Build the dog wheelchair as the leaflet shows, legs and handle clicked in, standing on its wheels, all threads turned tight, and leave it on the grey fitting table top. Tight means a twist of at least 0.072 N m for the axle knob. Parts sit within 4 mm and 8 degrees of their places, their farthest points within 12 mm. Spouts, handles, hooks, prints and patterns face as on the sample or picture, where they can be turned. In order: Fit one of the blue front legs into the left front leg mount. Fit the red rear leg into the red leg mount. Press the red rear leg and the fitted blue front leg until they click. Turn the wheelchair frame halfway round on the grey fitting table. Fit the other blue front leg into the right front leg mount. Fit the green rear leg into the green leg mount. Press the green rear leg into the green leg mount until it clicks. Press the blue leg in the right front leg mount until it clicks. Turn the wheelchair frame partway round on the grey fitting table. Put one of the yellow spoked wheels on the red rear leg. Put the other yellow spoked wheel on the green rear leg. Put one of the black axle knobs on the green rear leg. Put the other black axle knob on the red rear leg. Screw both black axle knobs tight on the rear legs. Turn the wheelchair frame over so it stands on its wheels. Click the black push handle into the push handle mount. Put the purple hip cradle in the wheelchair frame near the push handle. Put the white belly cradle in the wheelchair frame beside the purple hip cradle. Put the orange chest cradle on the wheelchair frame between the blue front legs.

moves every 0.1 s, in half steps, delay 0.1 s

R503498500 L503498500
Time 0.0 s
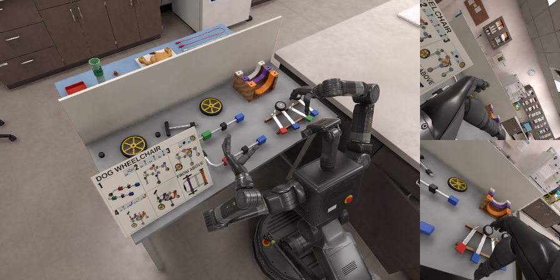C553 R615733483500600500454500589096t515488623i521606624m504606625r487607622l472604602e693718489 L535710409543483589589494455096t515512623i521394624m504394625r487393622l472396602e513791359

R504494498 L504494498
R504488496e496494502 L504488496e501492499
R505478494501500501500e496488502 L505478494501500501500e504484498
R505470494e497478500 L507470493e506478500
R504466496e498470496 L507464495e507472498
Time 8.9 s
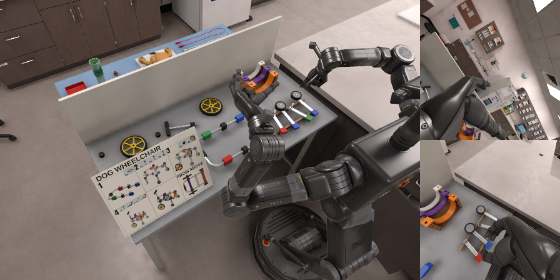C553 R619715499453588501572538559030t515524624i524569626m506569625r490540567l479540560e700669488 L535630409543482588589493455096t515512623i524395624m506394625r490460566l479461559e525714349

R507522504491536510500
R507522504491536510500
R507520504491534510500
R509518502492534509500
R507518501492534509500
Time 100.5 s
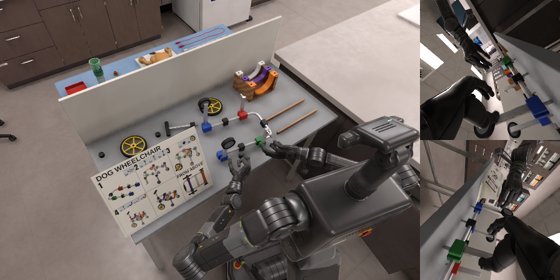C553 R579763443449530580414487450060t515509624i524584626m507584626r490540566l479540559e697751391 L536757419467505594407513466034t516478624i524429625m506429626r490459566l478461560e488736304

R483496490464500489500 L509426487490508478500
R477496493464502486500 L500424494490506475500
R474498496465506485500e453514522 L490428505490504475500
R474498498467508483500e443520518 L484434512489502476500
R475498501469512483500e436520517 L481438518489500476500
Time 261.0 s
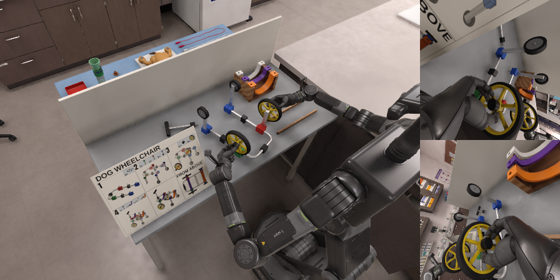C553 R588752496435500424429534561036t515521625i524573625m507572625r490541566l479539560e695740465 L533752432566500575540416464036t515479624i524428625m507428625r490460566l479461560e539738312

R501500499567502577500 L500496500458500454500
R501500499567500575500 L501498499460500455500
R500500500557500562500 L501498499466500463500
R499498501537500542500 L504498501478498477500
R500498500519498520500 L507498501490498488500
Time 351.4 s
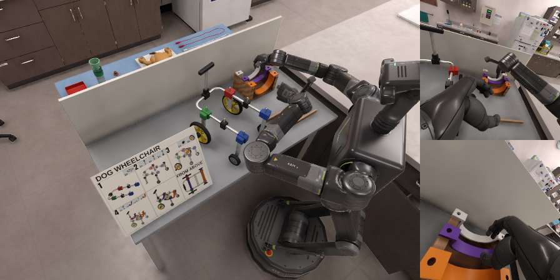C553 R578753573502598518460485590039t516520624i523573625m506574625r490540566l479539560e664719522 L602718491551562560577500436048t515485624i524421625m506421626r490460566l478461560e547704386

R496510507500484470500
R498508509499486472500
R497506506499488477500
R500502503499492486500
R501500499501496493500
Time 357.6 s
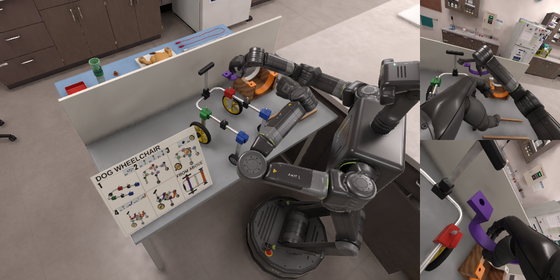C553 R539726527517596524425497566024t515528624i524567625m506567625r490543556l478542551e623711513 L590688467551561561577500436048t515485624i524421625m506421626r490460566l478461560e537687366

R439486409501496499500e436482455 L487460467
R439498409501496499500 L487460467
R441518416501498496500 L487464469
R446542426503500494500 L489466474
R456558441503502494500 L492470476
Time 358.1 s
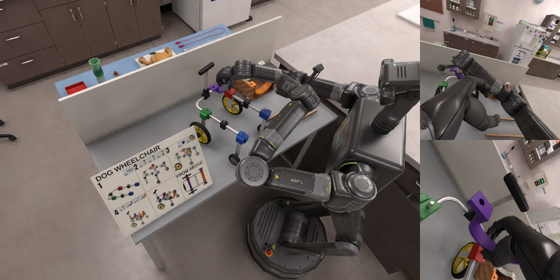C553 R523727505519595525423498564024t515528624i524567625m506567625r490543556l478542551e606708499 L586678459551561560577500436048t515485624i524421625m506421626r490460566l478461560e535680358

R471564460 L493476480
R485556481 L497482486
R497544494500500500500 L500486492
R503528500 L501490496
R503510500
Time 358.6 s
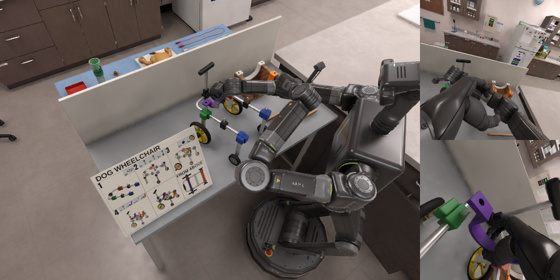C553 R517742497522594526424500565024t515528624i524567625m506567625r490543556l478542551e600713490 L584673455551561560577500436048t515485624i524421625m506421626r490460566l478461560e535678354

L501498499
hold
hold
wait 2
R504498501 L506498500
hold
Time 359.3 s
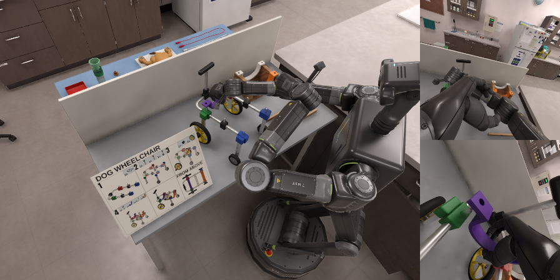C553 R517743497522594526424500565024t515528624i524567625m506567625r490543556l478542551e600714490 L584673455551561560577500436048t515485624i524421625m506421626r490460566l478461560e535678354

hold
L503498500
hold
hold
R503502500
R504508498499500501500
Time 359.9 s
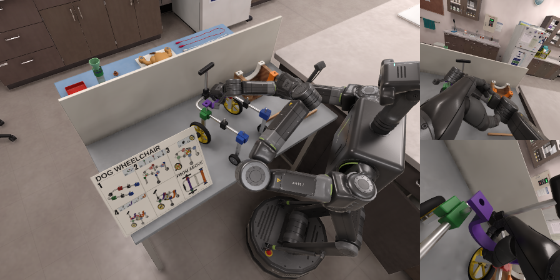C553 R517743498522594526424500565024t515528624i524567625m506567625r490543556l478542551e601714490 L584673455551561560577500436048t515485624i524421625m506421626r490460566l478461560e535678354

R504510498
R503508497499498501500
R501508499
R503508500
R503508500
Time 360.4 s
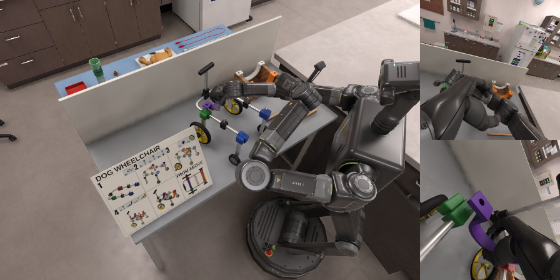C553 R518746498521594525423500564024t515528624i524567625m506567625r490543556l478542551e602716490 L584673455551561560577500436048t515485624i524421625m506421626r490460566l478461560e535678354

R501510499
R501510499
R501508499
R503508500
R504508498
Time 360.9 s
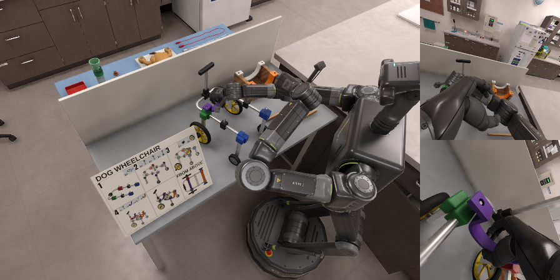C553 R518749498521594525423500564024t515528624i524567625m506567625r490543556l478542551e602717490 L584673455551561560577500436048t515485624i524421625m506421626r490460566l478461560e535678354

R503508500
R501508499e501498501
R501510499
R503508500
R503510500
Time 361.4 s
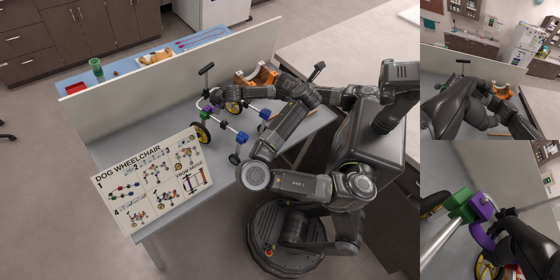C553 R518752498521594525423500564024t515528624i524567625m506567625r490543556l478542551e603718490 L584673455551561560577500436048t515485624i524421625m506421626r490460566l478461560e535677354

R501506499
hold
hold
Rt503523492i498487496m500487495
Rt501511498i499494499m500494498
Rt500499500i500501500m499500500
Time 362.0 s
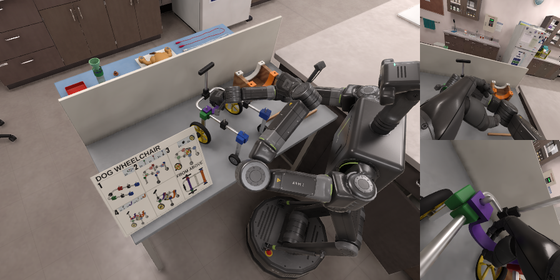C553 R518754497521594525423500564024t515528624i523567625m507567625r490543556l478542551e603719490 L584673455551561560577500436048t515485624i524421625m506421626r490460566l478461560e535678354

Rm499501500
Rt500499500i500502500m500502500
Rt500499500i500502500m500502500
Rt500497500i500504500m500504500
Rt500494500i500505500m500505500r500498504l500498504
Rt500495500i500503500r500499504l500499503
Rt500497500m500502500r500498507l501498506
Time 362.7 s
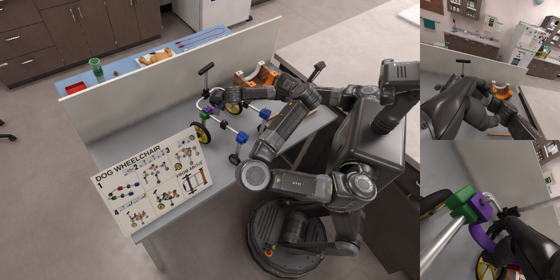C553 R518754497521594525423500564036t515522624i524573625m506573625r490542558l478541552e603719490 L584673455551561560577500436048t515485624i524421625m506421626r490460566l478461560e535678354

Rr500500504
R503484500r500500504l500500503
R503466500r500500502l500500502
R503446500r500500502l500499502
R504432501499500501500l501499502
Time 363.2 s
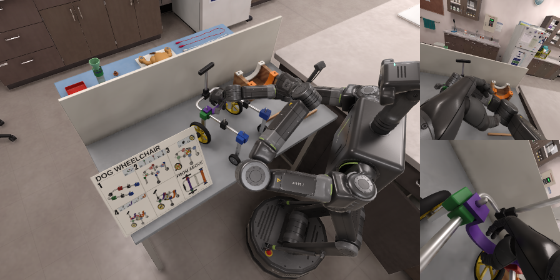C553 R518750498521594525423500564039t515520624i524573625m506574625r490541564l478540558e602716490 L584673455551561560577500436048t515485624i524421625m506421626r490460566l478461560e535678354

R513416512496502504500r500499501
R525408526493506507500r500499501
R542418546492508509500
R557442565490510508500r500500501e544484556
R566468582490510508500
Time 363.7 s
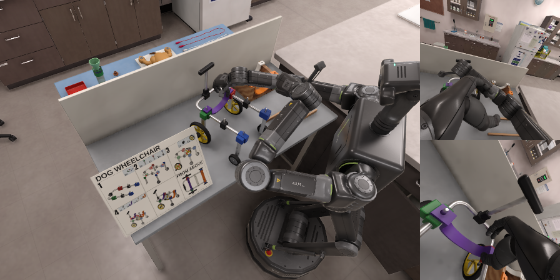C553 R522730503517596521426499567039t515520624i524573625m506574625r490540565l479539559e604711497 L584673455551561560577500436048t515485624i524421625m506421626r490460566l478461560e535677354

R566490587492510509500
R564508590493510507500
R559518589495508506500
R555522591496508504500
R552526591496510504500
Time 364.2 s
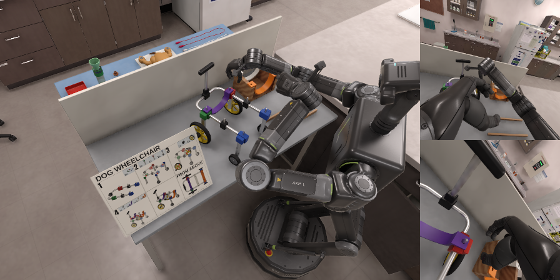C553 R538729526511599512432499573039t515520624i524573625m506574625r490540566l479539559e622713511 L585673456551561560577500436048t515485624i524421625m506421626r490460566l478461560e535678354

R550528591496510504500
R548530593495508506500e554502524
R545528593495508506500e551498522
R544528591497508506500
R544532591497508506500
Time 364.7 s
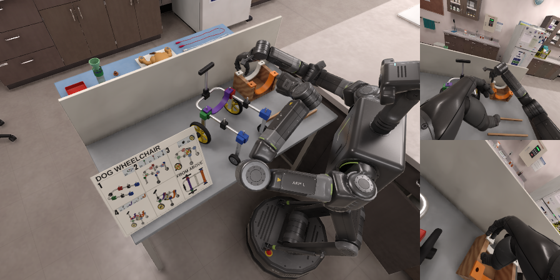C553 R551737552508600506438500579039t515520624i524573625m506574625r490540566l479539559e637715518 L585673456551561560577500436048t515485624i524421625m506421626r490460566l478461560e535678354

R544536591497506506500
R544544586497506506500
R545552579496506504500
R542558570495504506500
R538564559497502506500
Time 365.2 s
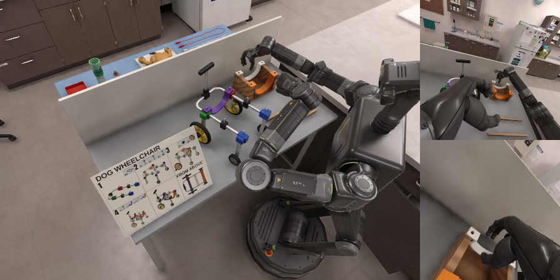C553 R562749576504600502443500582039t515520624i524573625m506574625r490540566l479539559e644716520 L585673456551561560577500436048t515485624i524421625m506421626r490460566l478461560e535678354

R532556545499502504500
R523538529
R510520512500500503500
R504506501
hold
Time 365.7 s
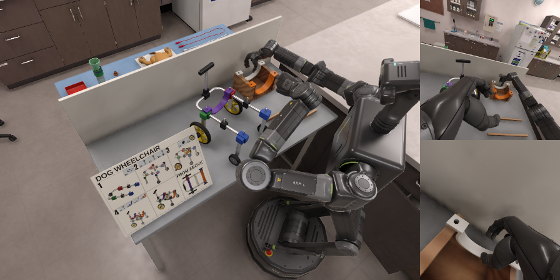C553 R569762587500600499444500583039t515520624i524573625m506574625r490540566l479539559e646718520 L585673456551561560577500436048t515485624i524421625m506421626r490460566l478461560e535678354

hold
hold
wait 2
R500496494
hold
hold
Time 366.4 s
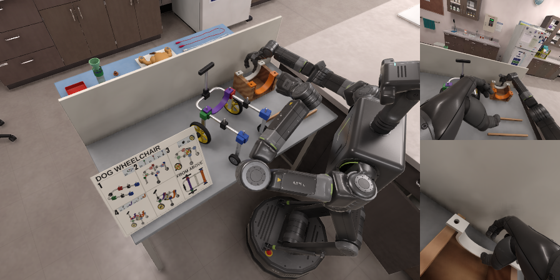C553 R569762587500600500444500583039t515520624i524573625m506574625r490540566l479539559e646718520 L585673456551561560577500436048t515485624i524421625m506421626r490460566l478461560e535678354

R500512497t500501500i500499500m500499500
R500530497
R500550497
R501556499
R503550497
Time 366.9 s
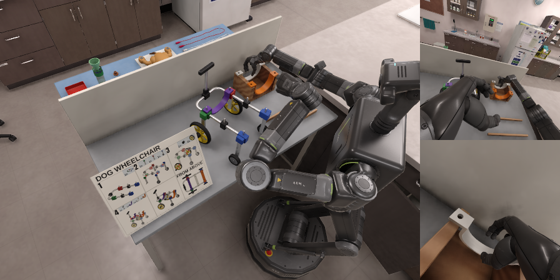C553 R569770587500600499444500583037t515521624i523572625m506573625r490540566l479539559e645720518 L585673456551561560577500436048t515485624i524421625m506421626r490460566l478461560e535678354

R501538496
R501530496
R500522497
R500512497
hold
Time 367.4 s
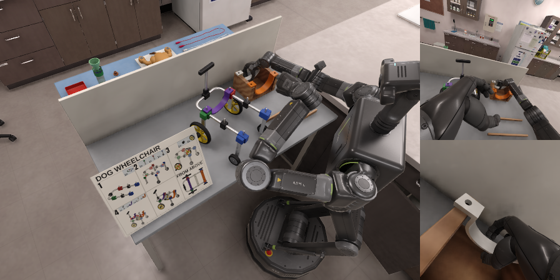C553 R569780587500600500444500583037t515521624i523572625m506573625r490540566l479539559e643724516 L585673456551561560577500436048t515485624i524421625m506421626r490460566l478461560e535678354

R503496497
R503496497
hold
hold
Rt500505500i500495500m500495500
hold
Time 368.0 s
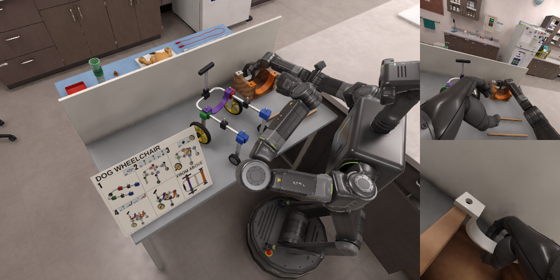C553 R569781587500600500444500583037t515521624i523572625m506573625r490540566l479539559e643724516 L585673456551561560577500436048t515485624i524421625m506421626r490460566l478461560e535678354

Rt500505500i500495500m500495500
Rt500504500i500495500m500495500
Rt500504500i500495500m500495500
Rt500499500i500497500m500495500
Rt501506499i500497499m500498499
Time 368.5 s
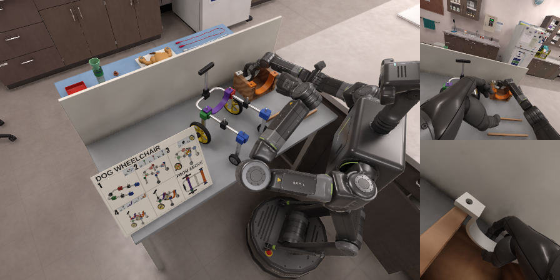C553 R569780587500600500444500583026t515526625i524566626m506566626r490540566l479539559e643724516 L585673456551561560577500436048t515485624i524421625m506421626r490460566l478461560e535678354

Rt502518495i499493497m500494497r500500497l500500498
Rt503529490i498488496m500490495
Rt503529490i498487496m500488495r500500497l501500497
Ri498485496m499487495r500500497l501501497
Ri498485495r500500497
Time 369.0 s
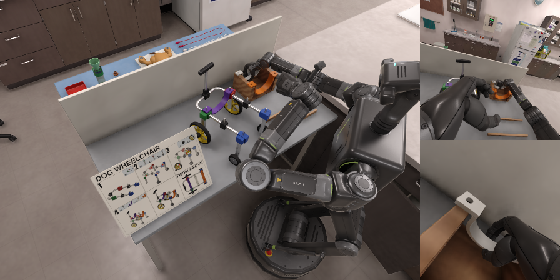C553 R569781587500600500444500583022t515528624i523565625m507565625r490540563l479539557e643724516 L585673456551561560577500436048t515485624i524421625m506421626r490460566l478461560e535678354

Rr500500497l500500498
Rr500500497l500500498
hold
R501486499t502528490m500488495r500501497l500501498
R501468499 L501496496
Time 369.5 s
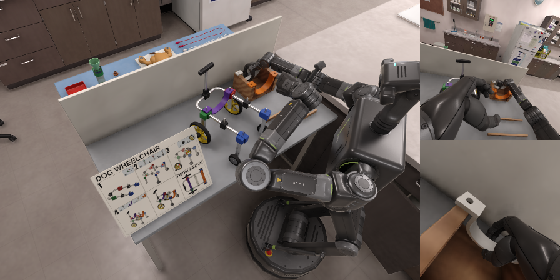C553 R569780587500600500444500583022t515527624i523565625m505565625r490540559l479540553e643724516 L585673456551561560577500436048t515485624i524421625m506421626r490460566l478461560e535678354

R500448497 L501494496
R500436494r499501499l500501499 L501492496
R501428493e514474518 L501492496
R501422490500498500500 L503490497
R499420477497494503500r500501499l500501499 L503488497
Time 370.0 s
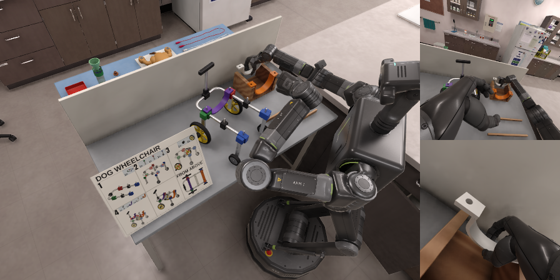C553 R569766587500600500444500583022t515527624i523565625m506565625r490542557l478541552e646720519 L585672456551562560577500436048t515485624i524421625m506421626r490460566l478461560e535677354

R497416456495488506500 L501488496
R498420436492484506500 L501486496
R496428421490482505500 L501486496
R493438407489484506500 L501484496
R488452400486486506500 L501484496
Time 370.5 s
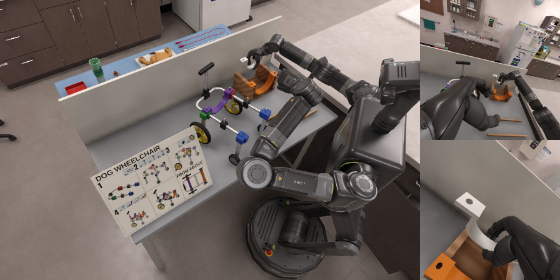C553 R568746572495600494434502575022t515528624i523565625m506565625r490542556l478542551e654716522 L585669456551562560577500436048t515485624i524421625m506421626r490460566l478461560e535675354

R485460397486488506500 L500482497
R482466397486490503500 L501482499
R478466399487492502500 L503480497
R474466398487492502500 L501478496
R472464397489492503500 L501478496
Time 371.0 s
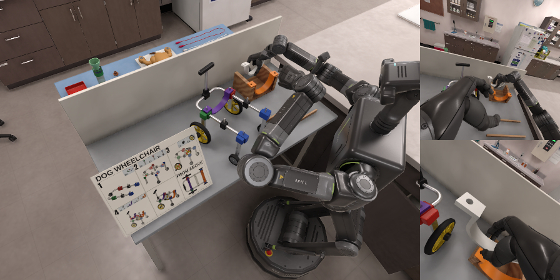C553 R562736542492598481427507568022t515528624i523565625m506565625r490542556l478542551e655718522 L585664456551562560577500436048t515485624i524421625m506421626r490460566l478461560e536672355

R470464400490494502500 L501478496
R464466400492494500500e456500492 L503478497
R463468401494496500500 L500480497
R458468400496496502500 L500482497
R457472402497498500500 L501484496
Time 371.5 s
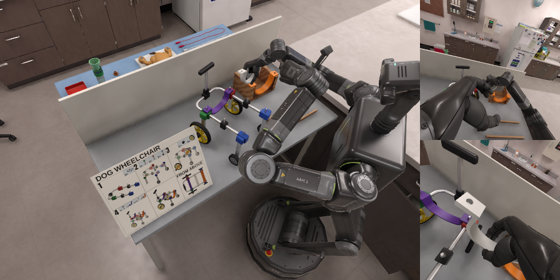C553 R554728518492597475424510564022t515528624i523565625m506565625r490542556l478542551e647718520 L584659456551562560577500436048t515485624i524421625m506421626r490460566l478461560e537669356

R454478399500498497500 L503484497
R456484400504498498500 L501484496
R454496399508498497500 L501484496
R454512402515498495500 L503486497
R462534408522500493500 L503490497
